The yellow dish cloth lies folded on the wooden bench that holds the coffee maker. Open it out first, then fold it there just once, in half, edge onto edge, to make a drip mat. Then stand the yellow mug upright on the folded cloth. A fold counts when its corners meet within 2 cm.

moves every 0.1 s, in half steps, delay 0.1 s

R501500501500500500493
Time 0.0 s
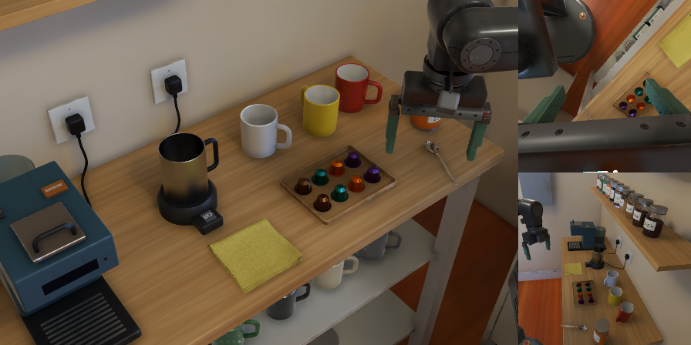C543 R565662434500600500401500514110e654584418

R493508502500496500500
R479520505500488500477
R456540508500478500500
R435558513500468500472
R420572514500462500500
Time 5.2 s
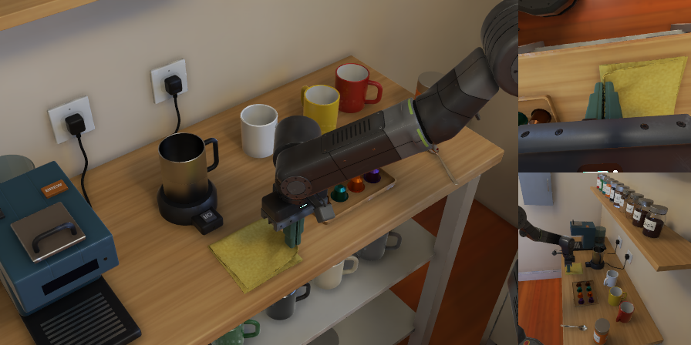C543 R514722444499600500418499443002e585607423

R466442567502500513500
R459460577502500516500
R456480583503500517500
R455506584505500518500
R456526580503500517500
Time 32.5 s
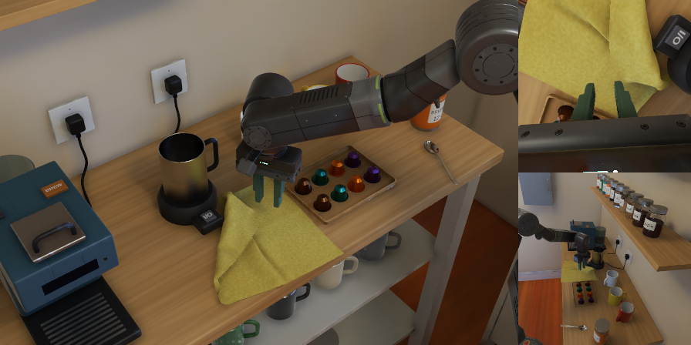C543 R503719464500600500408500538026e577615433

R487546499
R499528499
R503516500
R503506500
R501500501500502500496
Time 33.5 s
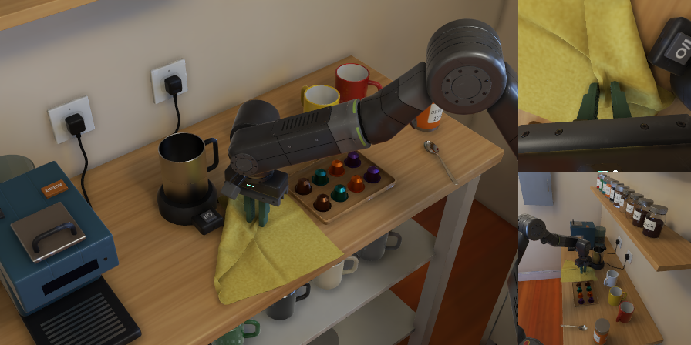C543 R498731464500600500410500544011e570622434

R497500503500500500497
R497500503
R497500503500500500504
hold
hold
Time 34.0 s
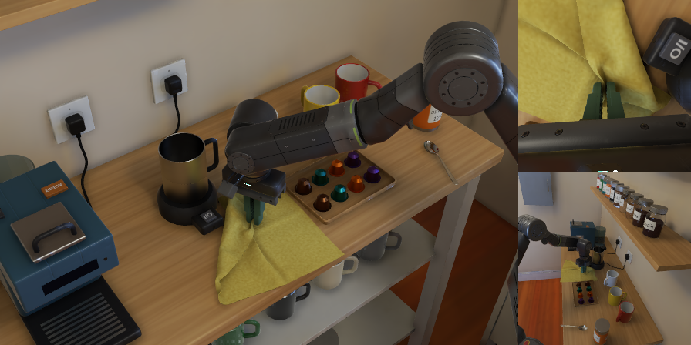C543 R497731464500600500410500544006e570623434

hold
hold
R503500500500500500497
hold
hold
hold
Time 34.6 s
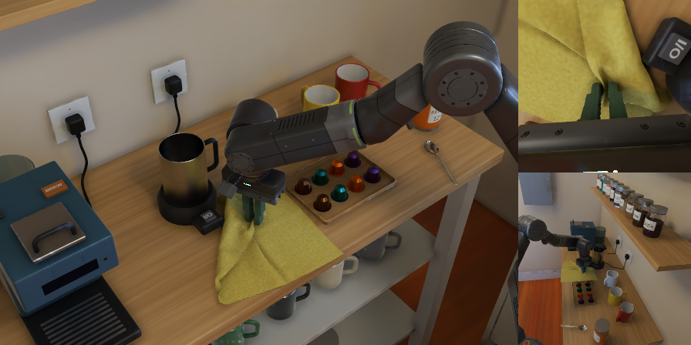C543 R497731464500600500410500544009e570623434

R503500500500500500495
hold
hold
R500490500
R496474499
R490454496500496500500
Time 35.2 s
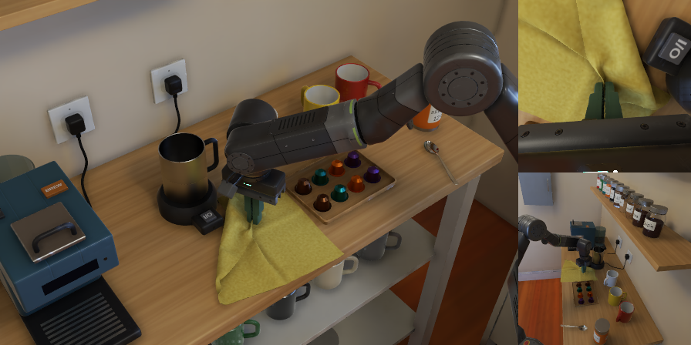C543 R497730464500600500410500544002e570623434

R483440495501488501500
R474434492504478501500
R462434488507468501500
R453444485509458503500
R447458485510452501500
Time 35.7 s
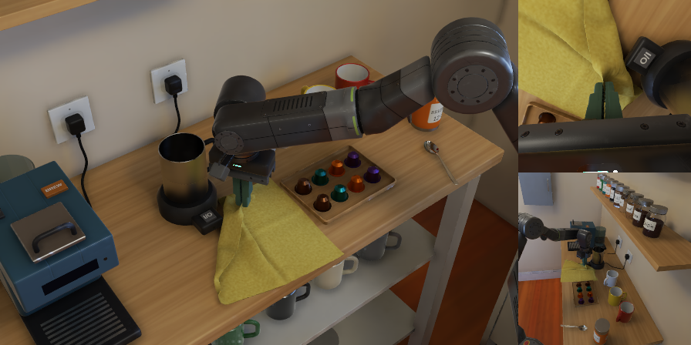C543 R489714462499600504403498526002e571621430

R445476483510448501500
R440494481510446501500
R442512483511448503500
R442528483510448504500
R447534485509456503500
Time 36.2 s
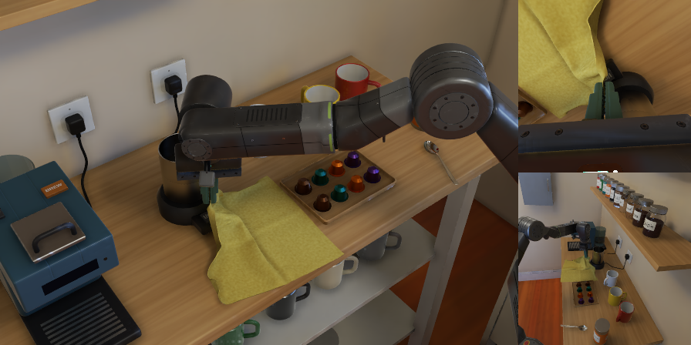C543 R475711458495599511402497482002e564629426

R454534487506470503500
R464532488503482503500
R474528492501490501500
R484520496500494500522
R493508499
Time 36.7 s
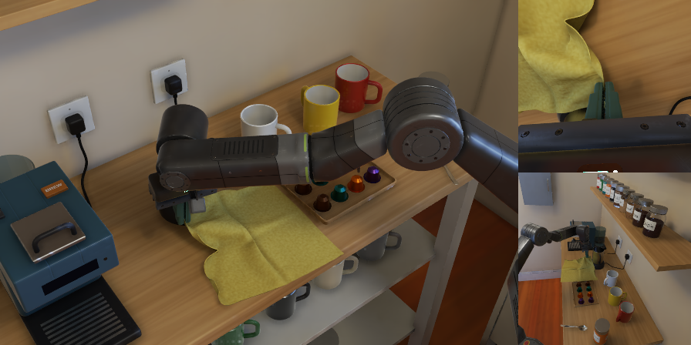C543 R463720454490599514410497457002e557640424

hold
hold
hold
hold
hold
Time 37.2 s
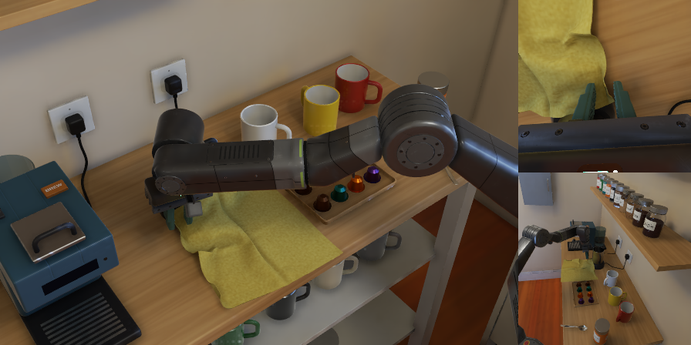C543 R462721454490599514410497456024e556642424

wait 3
R491492492
R481480479
R488458469
R508438463
R533432448497496497500
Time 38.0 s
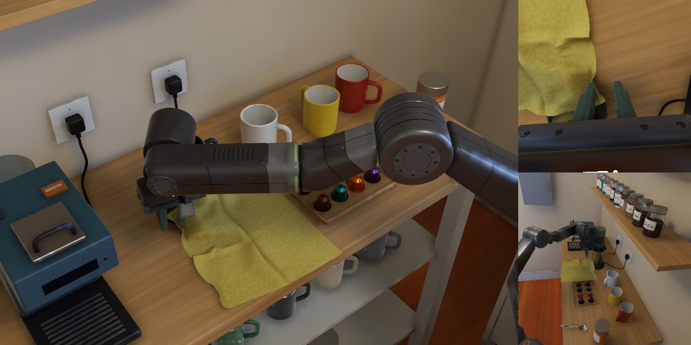C543 R459717450490599514410497456024e555644422

R551444433493492493500
R562460424489490492500
R568470424489488492500
R568476424490488490500
R564476428490490490500
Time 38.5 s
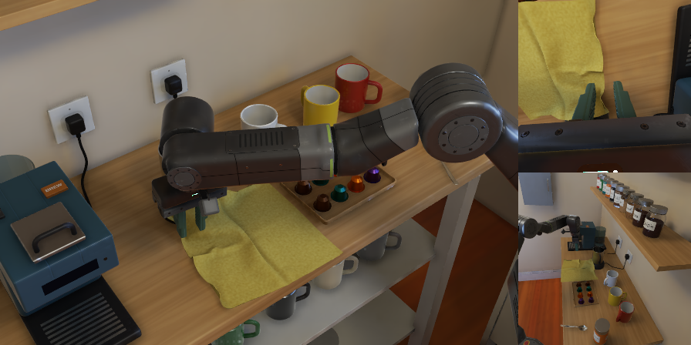C543 R474703430495600506414499449024e568623414

R548482444491492492500
R533488465493494496500
R518494484
R507496496499500499500
hold
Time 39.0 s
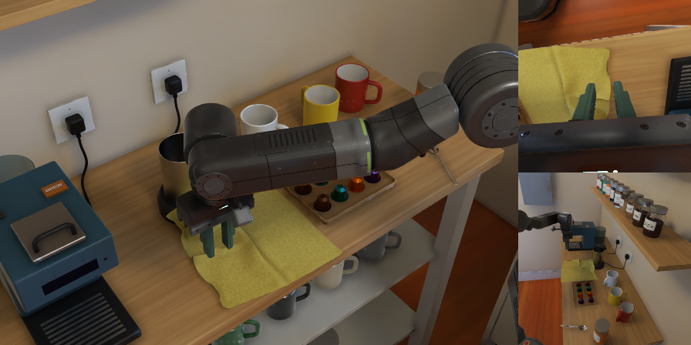C543 R483700419499600500417499444024e573618411

hold
R501514504
R499534507500498500500
R496560507
R493576507500498500500
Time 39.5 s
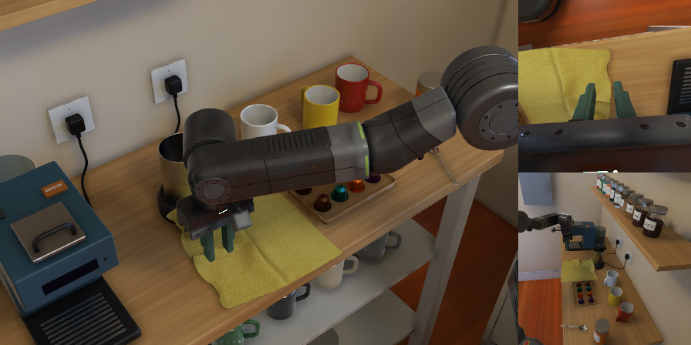C543 R483703419500600500417500444024e572619411

R493584510499498501500
R493584510499498501500
R497572506500498500500
R500554503
R501534501
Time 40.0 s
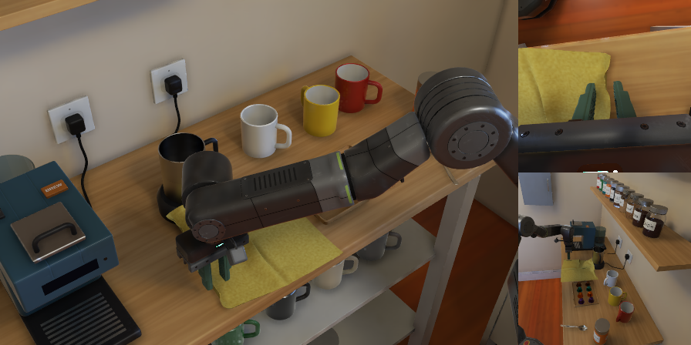C543 R481725421500600500418500443024e565628411

R501522501
hold
hold
R504498501499500501476
hold
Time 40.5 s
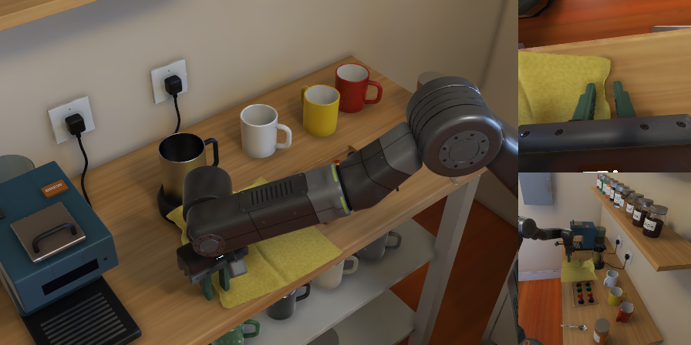C543 R480730421500600500418500442024e563630411

R501498501
hold
hold
hold
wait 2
R509480506
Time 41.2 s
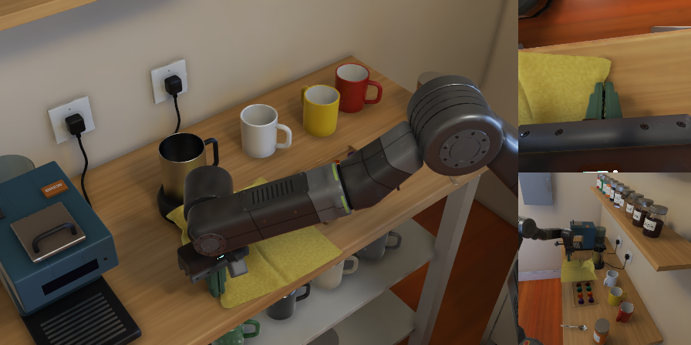C543 R481730421500600500418500442002e563630411

R516462510
R526446517
R536442521
R550440529
R564446537
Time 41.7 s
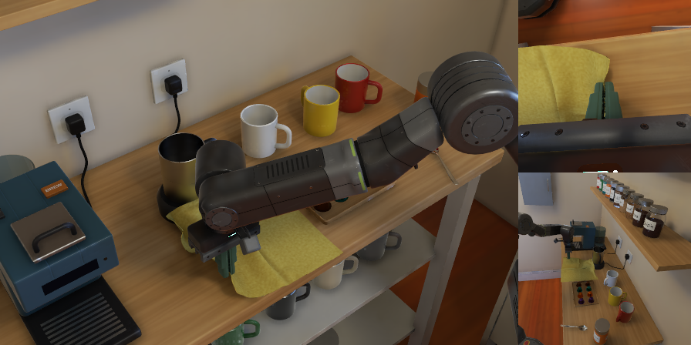C543 R486719425500600500418499442002e569622413

R573456543
R579470542501500499500
R581486545
R583500547
R580514547500498500500
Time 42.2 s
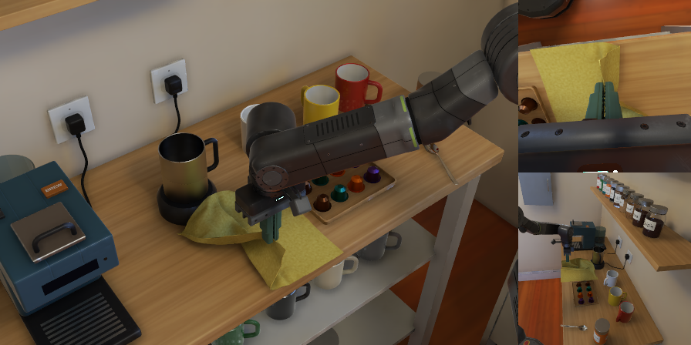C543 R506711436500600500418500442002e584608418

R576524542
R566530538
R554532530
R543536525
R537536519
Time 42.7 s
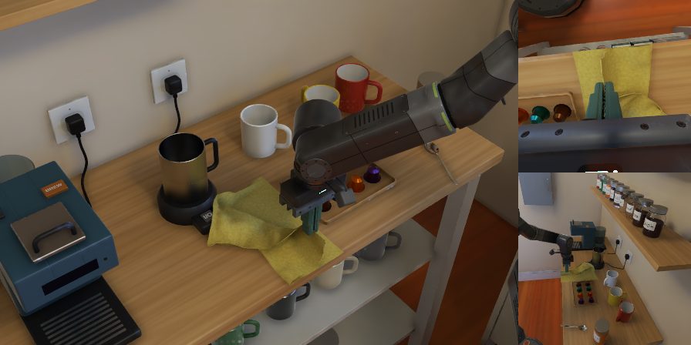C543 R524718446500600500419500442002e592602423

R533538518
R529538516
R520534511
R510528504500500500510
R504516501
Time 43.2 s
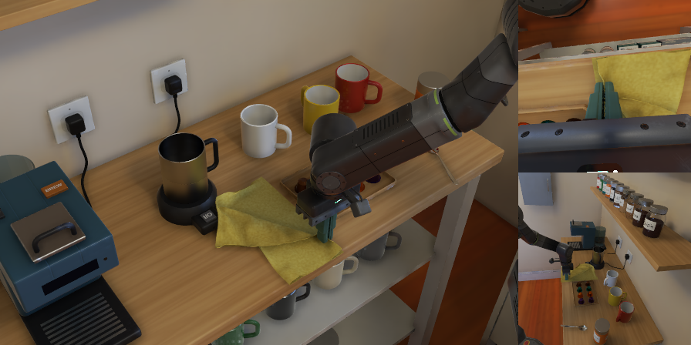C543 R530728450500600500419500442002e591603426

hold
hold
hold
hold
R501480501
R499462501500498500503
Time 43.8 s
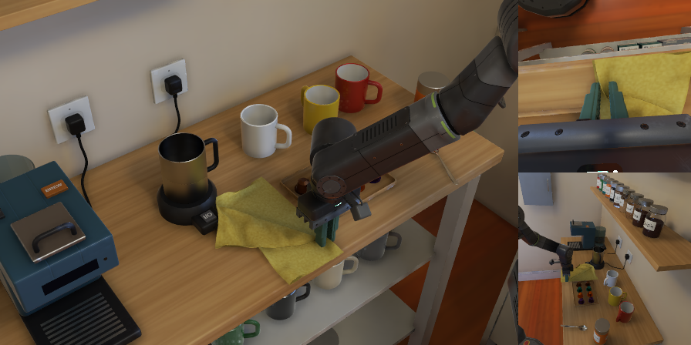C543 R530730450500600500419500442012e590604426

R489448500500494500500
R477444500500486500511
R455440501500476500500
R435440501500466500508
R419454500500454500500
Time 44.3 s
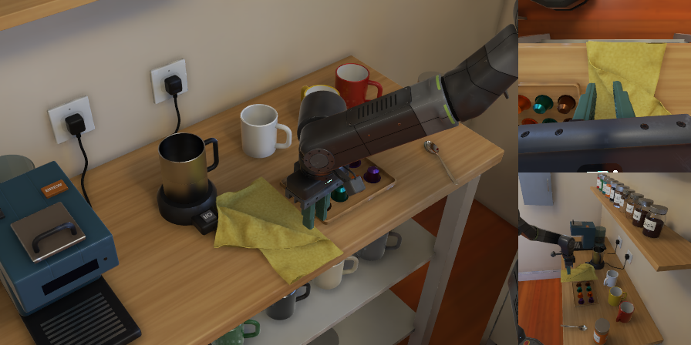C543 R523715450500600500428500431026e594601425

R411468500500448500500
R405486500500446500500
R405496500500446500500
R411500500500448500500
R418500502499452501500
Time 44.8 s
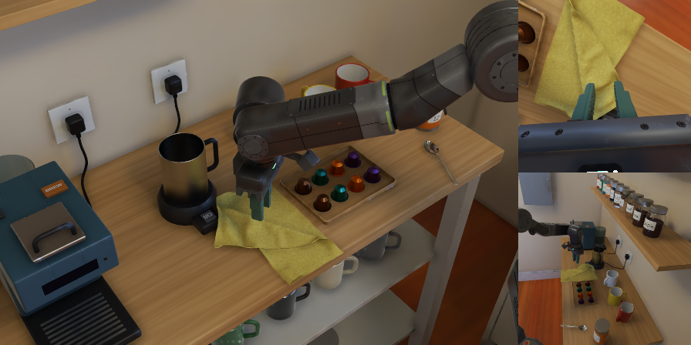C543 R495709450501600500473501404026e577614425

R438500501499464501500
R459500502500476503500
R480500500500488503500
R497500500500496500500
hold
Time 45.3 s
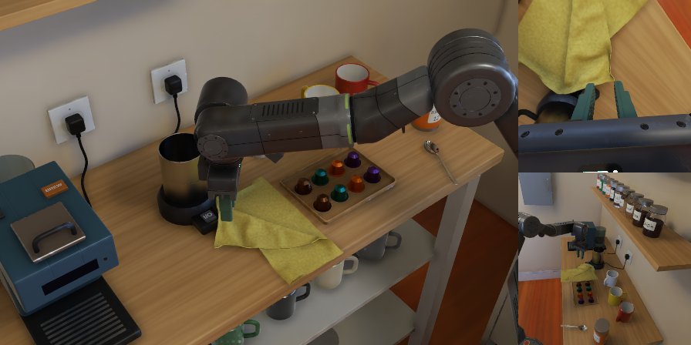C543 R485710450500600500493500400026e570621426

hold
R501516499
R503534494
R504556493
R506568491
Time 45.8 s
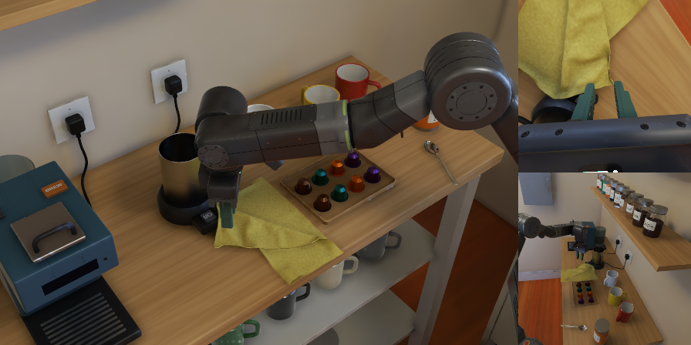C543 R485715449500600500492500400026e569622425

R504568493
R503554497
R503536500
R503522500
hold
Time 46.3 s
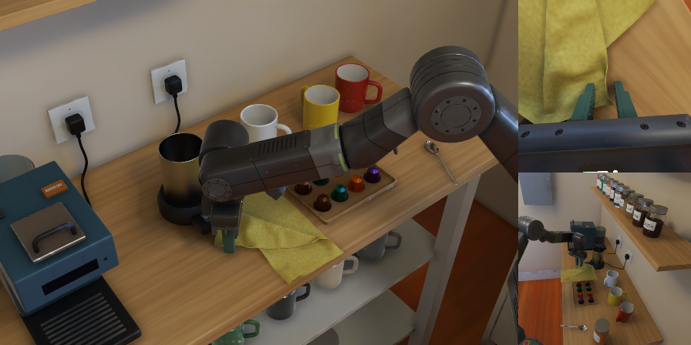C543 R486730448500600500492500400026e565628425

R503502500
R501498501500500500474
hold
hold
hold
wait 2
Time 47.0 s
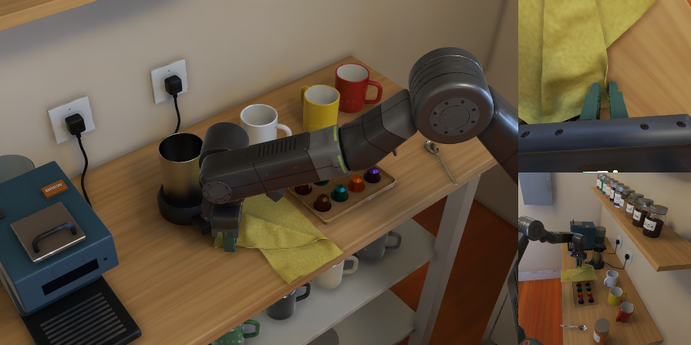C543 R486730448500600500492500400002e565628425

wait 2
R504482504
R507462513
R512442522499508501500
R515434531497520503500
R521436545497532503500
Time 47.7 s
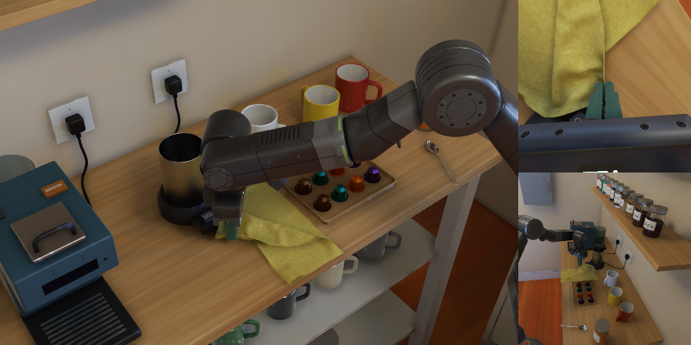C543 R487723450500600500490500400002e567625426

R527442559496540501500
R531456569496548501500
R533472576496554501500
R534496577494556503500
R535516576494556503500
